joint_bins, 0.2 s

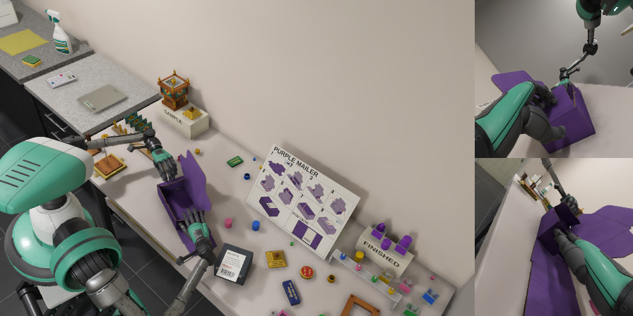R joints 17 45 -28 101 99 -47 -75, 464 -109 844, 28 39 -88, 18 88 45, 30, tips 55 104 75, 27 144 97, 5 153 102, -18 145 97, -40 123 86. L joints 55 45 -56 65 144 -83 -96, 491 159 933, -10 -66 -74, 9 74 -67, 50, tips 15 -15 125, 21 -76 125, 4 -82 125, -12 -79 122, -27 -81 109. Torso joints 280. Base. Camera -49 -924 2267, 47 53 -71, 78 -62 5

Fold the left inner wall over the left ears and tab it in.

128 128 128 128 128 128 128 73 128 129 128 128 128 128 128 128 128 128 127 129 128 129 127 127 126 128 129 128 129 128 139 128 128 128 128 127 128 129 129 128 128 128 128 128 128 128 128 128 128 128
